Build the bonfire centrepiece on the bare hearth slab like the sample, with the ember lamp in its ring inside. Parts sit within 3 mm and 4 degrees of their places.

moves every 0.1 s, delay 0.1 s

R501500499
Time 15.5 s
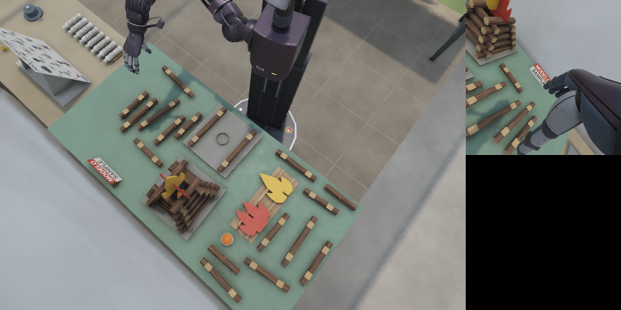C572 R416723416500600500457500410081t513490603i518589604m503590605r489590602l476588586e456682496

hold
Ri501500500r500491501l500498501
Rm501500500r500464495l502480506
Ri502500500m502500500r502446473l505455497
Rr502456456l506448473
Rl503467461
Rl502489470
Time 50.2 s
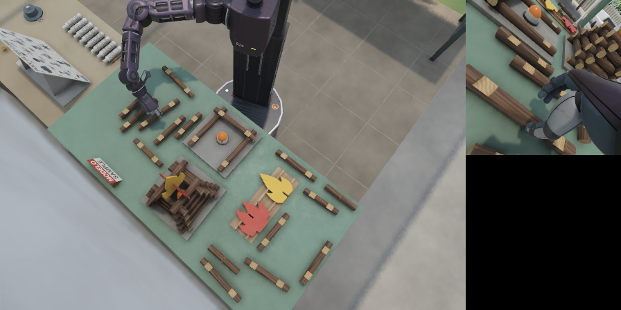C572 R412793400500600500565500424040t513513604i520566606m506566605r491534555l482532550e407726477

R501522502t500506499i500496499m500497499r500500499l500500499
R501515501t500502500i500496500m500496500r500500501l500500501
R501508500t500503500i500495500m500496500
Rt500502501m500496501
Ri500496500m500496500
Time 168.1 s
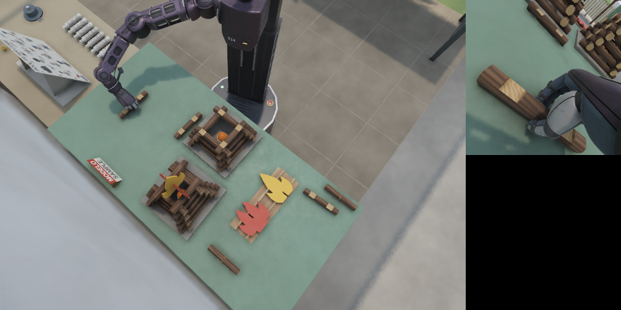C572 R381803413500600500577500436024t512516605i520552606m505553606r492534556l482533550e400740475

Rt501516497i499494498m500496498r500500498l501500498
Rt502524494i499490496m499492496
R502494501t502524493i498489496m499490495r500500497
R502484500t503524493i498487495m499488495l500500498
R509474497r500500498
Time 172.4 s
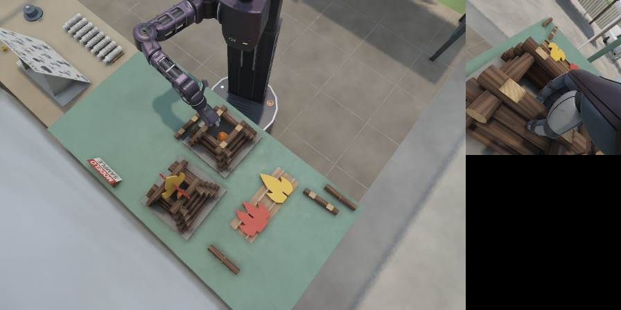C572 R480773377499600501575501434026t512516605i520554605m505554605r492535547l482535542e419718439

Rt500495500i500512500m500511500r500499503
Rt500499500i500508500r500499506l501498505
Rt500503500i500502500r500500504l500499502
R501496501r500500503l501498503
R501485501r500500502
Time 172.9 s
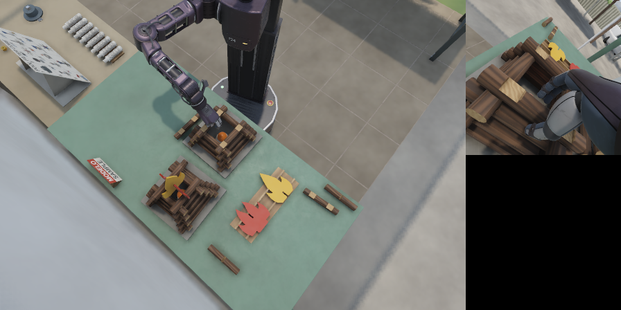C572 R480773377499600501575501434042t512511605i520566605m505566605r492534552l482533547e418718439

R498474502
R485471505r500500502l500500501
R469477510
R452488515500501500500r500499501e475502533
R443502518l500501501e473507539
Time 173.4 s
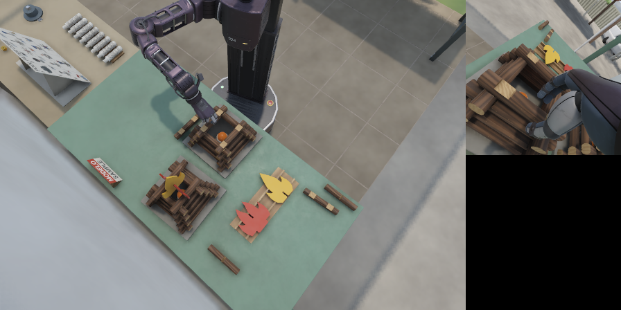C572 R472762379499600501575501434040t512513605i520566605m505566605r492534555l482532549e412715448

R447521516e477515535
R458539513500500500500e483523527
R473555508e490530515
R484560505e495529508
R494551502500500500500e500524500
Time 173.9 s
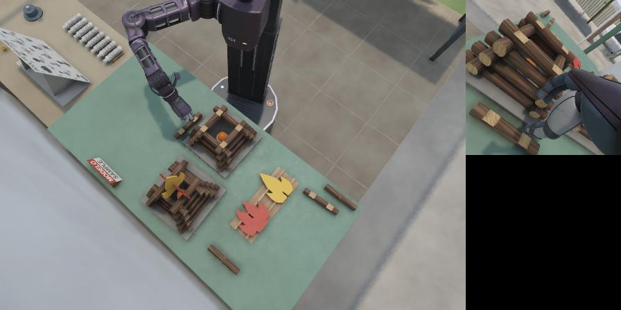C572 R451776385500600500575500433040t512513605i520566605m505566605r492533555l482533550e405724459

R498536501e501517499
R501517501
R502506501
hold
hold
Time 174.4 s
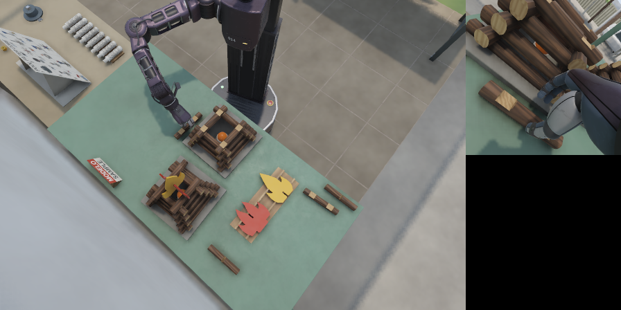C572 R449792386500600500575500433040t512513605i520566605m505566605r492533555l482533550e405731459

R501510500t500502500i500499500
R501521501t501508499i500496500m500497500
R501526501t500503500i500497500
R501523500t500507499i500496499m500496499r500500499l500500499
R501515500t500503500i500495500m500496500r499500500l501500500
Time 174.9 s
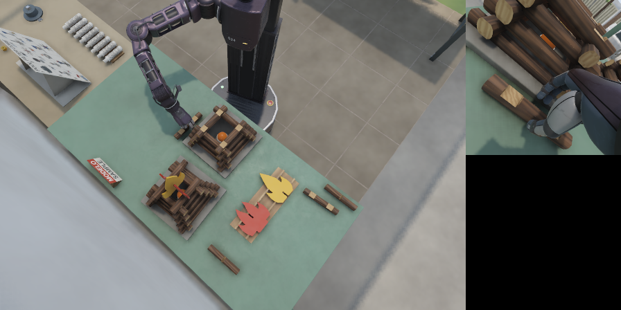C572 R449799386500600500575500433033t513517605i520563605m505563605r492533555l482533550e406736458

R501508501t500504500i500495500m500495500l500500501
Rt500503500i500496500r500500501l500500501
Rt500504500i500495500m500495500
Rt500499500i500499500m500495500
Rt500501500m500499500
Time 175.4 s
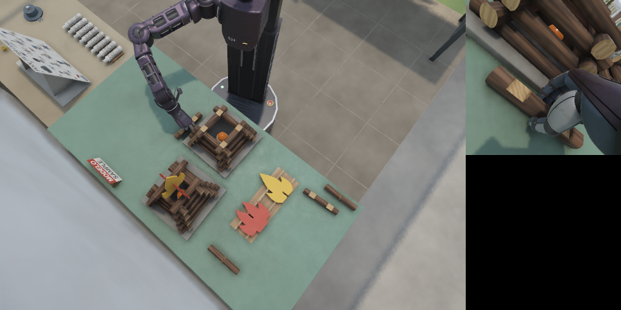C572 R449803386500600500575500433024t513521605i520557606m505557605r492533556l482533550e406737457

Rt501510498i499496499m500497499r500500498l500500499
Rt502520494i499492498m500494497l500500498
Rt502523492i499489497m499491496r500500497l501500498
Rm499490496l501500498
Ri498488497m499489496r500500498l501500498
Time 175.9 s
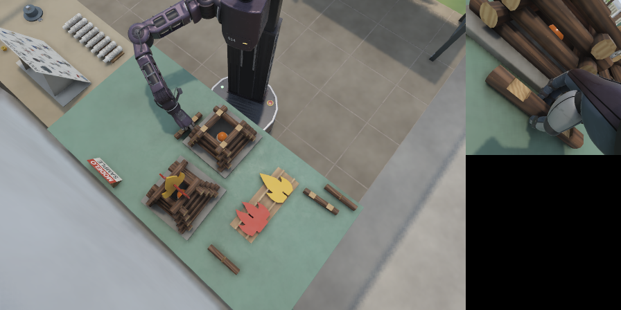C572 R449803386500600500575500433021t513524604i520557605m505557605r492533553l482533548e406737457

R501492500r500500498
R501480500r500500498l500500498
R503462500499502500500r500500498l500500498e496480504
R505446500499504500500e495469505
R510437500500508500500i499488496r500500498l500500498
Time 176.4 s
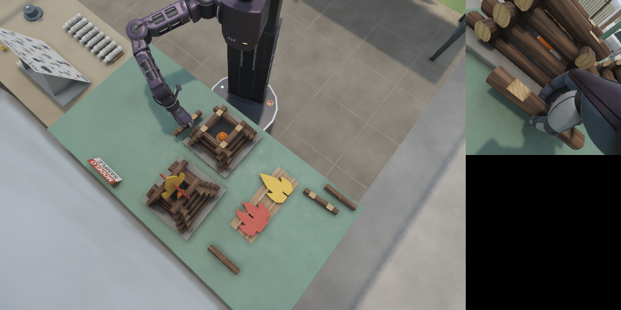C572 R449793386500600500573500432021t513523604i519557606m505557605r492533550l482533546e405733458

R517434499501514500500
R526439497501522500500
R535449495500530500500t501521493r500501499l500501499
R542462494500536500500
R545474493500539500500
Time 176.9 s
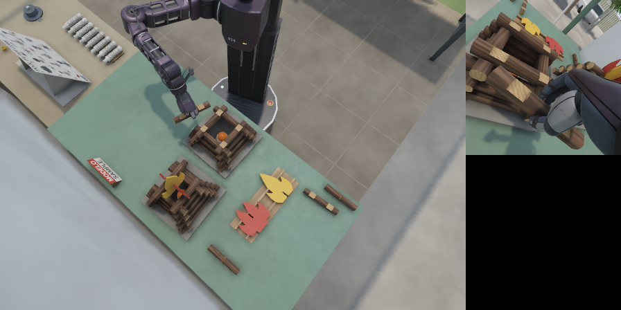C572 R460764384500600500546500411021t513523604i520556605m505556605r492534549l482534544e407715457

R545483492500540500500
R546487492499541499500r499501499l500501499e544472457
R546490493499541499500e556464458
R546493494499540499500e569457463
R544499494499539500500e577458470
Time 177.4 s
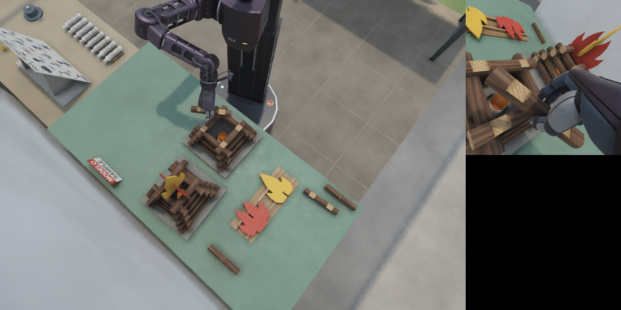C572 R482756381500600500479500402021t512523604i520556605m505556605r491535547l482535543e426700439

R540506494500536500500e580467476
R532513495500529500500t503522493r500501499e566483482
R520520497499518500500e540502485
R509518499499509500500e517513488
R503510500
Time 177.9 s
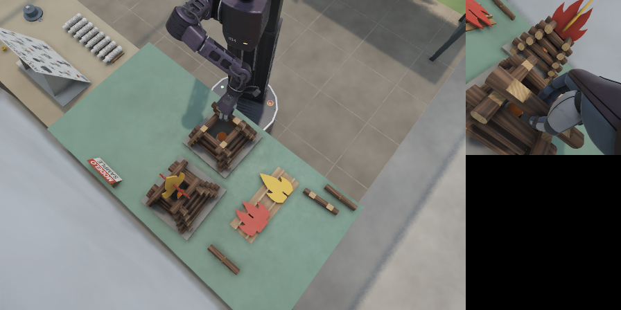C572 R498763378500600500435500424021t512523604i520556605m505556605r491536547l482535543e459689426

hold
R501500501
hold
hold
hold
hold
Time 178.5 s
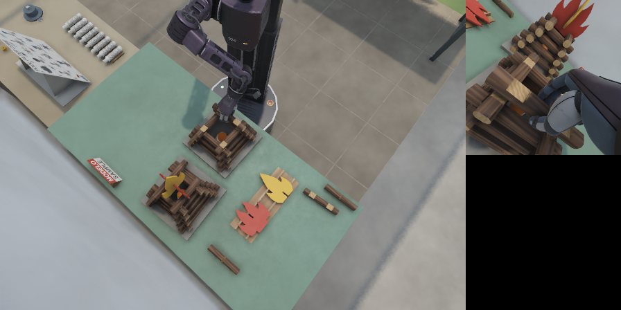C572 R498764378500600499435500424021t512523604i520556605m505556605r491536547l482535543e459690425

R500500501
hold
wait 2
R502504500501500499500
R502510499502500499500e497511495
R502512499e497513494
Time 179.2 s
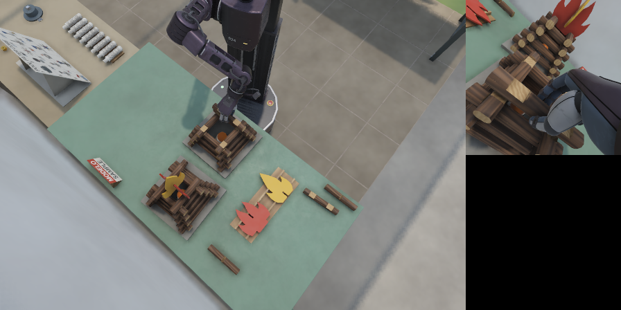C572 R498766378501600501435501424021t512523604i520556605m505556605r491536547l482535543e459692425

R501511500
R501507501
hold
R501501501500500499500
hold
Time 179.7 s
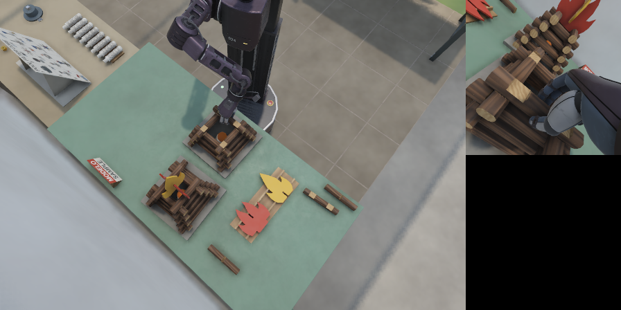C572 R498769378502600501435502424021t512523604i520556605m505556605r491536547l482535543e458695423

hold
R501500501t501511497i499494499m500495498
R501499501t500501500i500500501m500499500
Rt500498500i500502500m500502500
R501499501t500496500i500504500m500504500
Rt500491499i500509499m500509499r500500501l500500501
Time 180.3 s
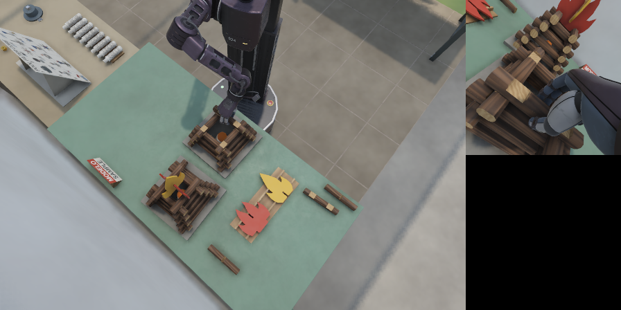C572 R498768378502600501435502424025t512521605i520558606m505558605r491536547l482535543e458695423

Rt500491500i500509500m500509500r500498505l500498504
Rt500494500i500505500m500505500r500499504l500499503
Rt500498500i500501500l501499505
R501496500r500500502
R500483500l501499503e503486506
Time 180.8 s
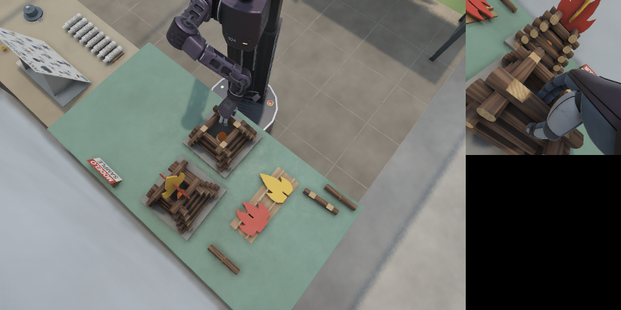C572 R498768378502600501435502424041t512513604i520566605m505566605r492534551l482534547e458695423

R496472499500502501500r500500502l500499502e506472514
R482470496500506501500r500500502l500500501e506465520
R466476492500511501500l500500501e501470520
R448485487499517501500r500500502e489484514
R441494485499519501500e481498507
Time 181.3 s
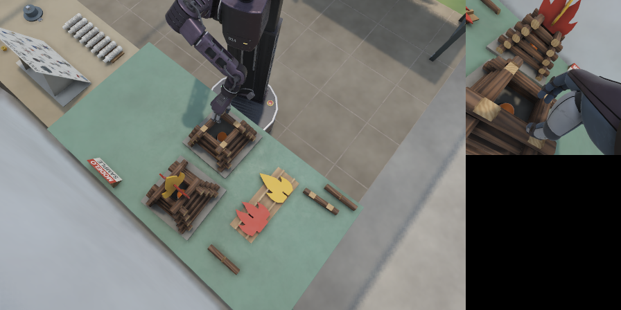C572 R489757376501600501427501431041t512513604i520566605m505566605r492534554l482533550e459683430

R449499487500516501500
R465500491500512501500
R484500496
hold
R501499501
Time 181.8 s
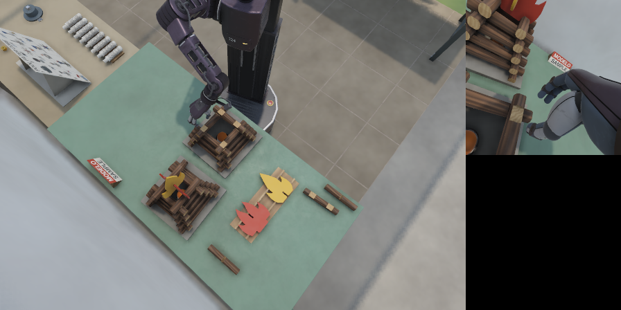C572 R470756370501600500415501448041t512513604i520566605m505566605r492534555l482533550e452684432

hold
hold
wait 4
B500501501
B503506503
B506514508
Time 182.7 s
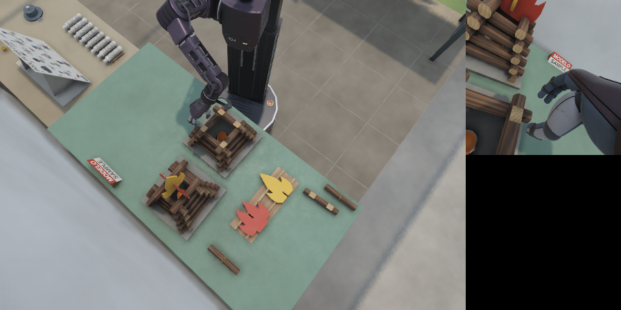C572 R470756370500600500415500448041t512513604i520566605m505566605r492534555l482533550e453684431

B510523513
B514532518
R503500499 B517541523
B520548527
B522553531
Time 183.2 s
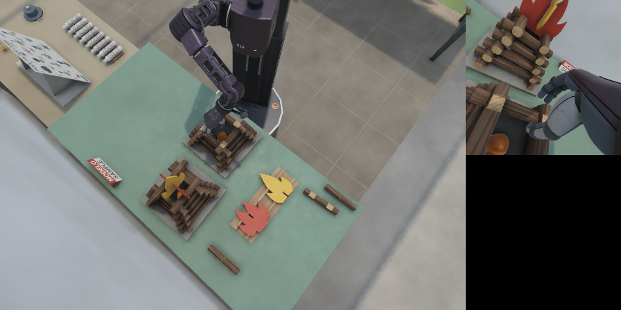C572 R491756356500600500418500442041t512513604i520566605m505566605r492534555l482533550e473684413

B523557533
B524561535
B526565536
B527565537
B526564537
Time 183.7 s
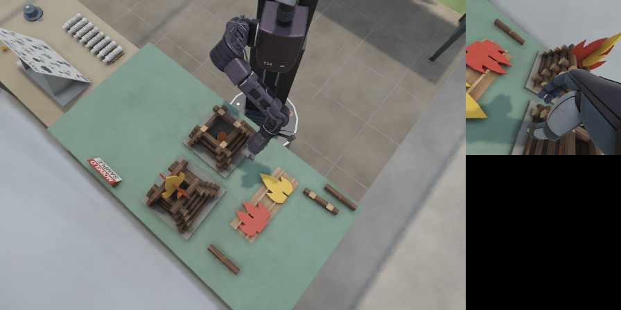C572 R530756333500600500425500433041t512513604i520566605m505566605r492534555l482533550e502684390

B525562535
B524559533
B523556532
B521550529
B518543524
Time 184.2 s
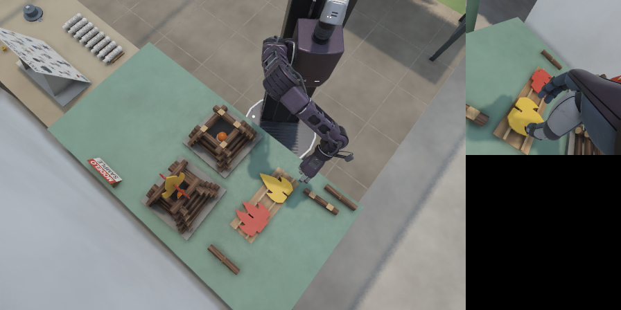C572 R578756312500600500435500424041t512513604i520566605m505566605r492534555l482533550e542683365

B515535520
B511527516
B508519511
B504510506
hold
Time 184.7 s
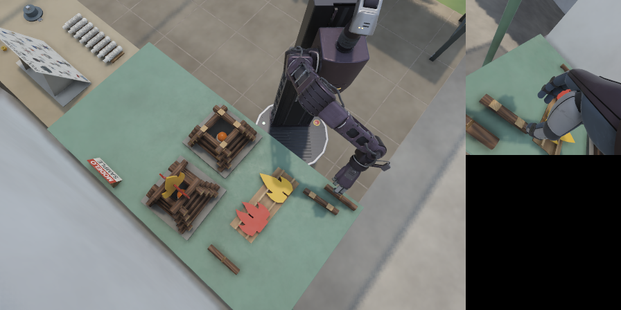C572 R606756303500600500440500420041t512513604i520566605m505566605r492534555l482533550e566683354

hold
hold
hold
hold
hold
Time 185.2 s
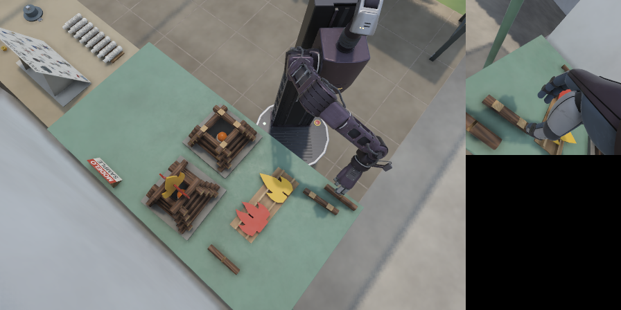C572 R605756303500600500440500420041t512513604i520566605m505566605r492534555l482533550e566684354

hold
R494511495
R489524488
R485536483
R485542483499499500500
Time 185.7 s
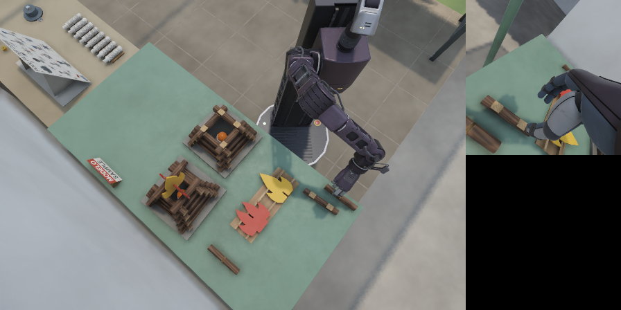C572 R603761301500600500440500420041t512513604i520566605m505566605r492534555l482533550e565686352

R489553488e493540481
R494561494e492550480
R499554498e496546484
R500539500e501531491
R501521502
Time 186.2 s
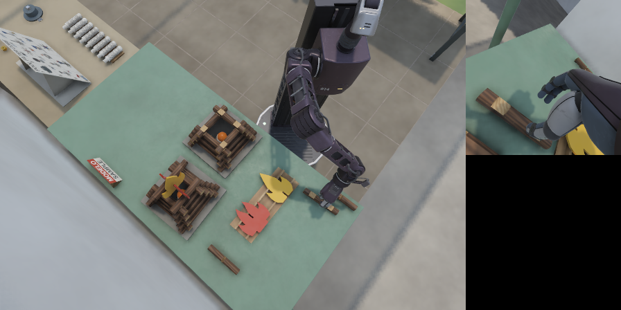C572 R598788295500600500441500419041t512513604i520566605m505566605r492534555l482533550e562709342

hold
hold
hold
R500510501t500503500i500497500m500497500e498512497
R500521501t501506500m500498500e495522496
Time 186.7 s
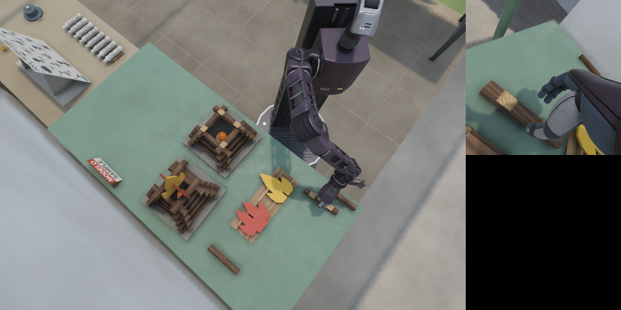C572 R598792296500600500441500419041t512513604i520566605m505566605r492534555l482533550e563710342

R499527501501500500500t500503500m500497500
R500524501t501507499i500497499m500497499l500500499
R501516501t500503500i500495500m500496500l501500500
R502507501t500503500m500496500l501500500
R501502501t500502501i500496501m500497501l500500501
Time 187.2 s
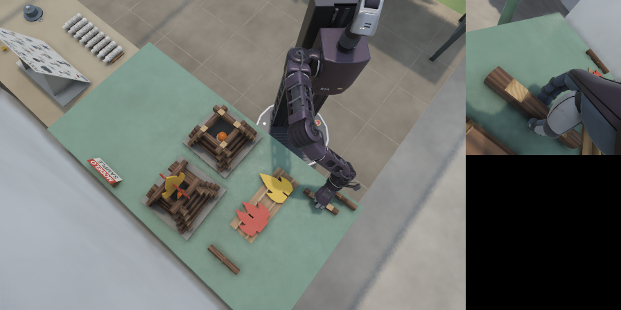C572 R598802296500600501441501419029t513519604i520561605m505561604r492534555l482533550e562719341

Rt500503500i500495500m500496500
Rt500504500i500495500m500496500
Rt499500500i500499500m500495500
Rt500502500i500498500m501500500
R501499501t501511497i499494498m500497498r500500499l500500498
Rt502520494i499490497m500493497r500500497l501500498
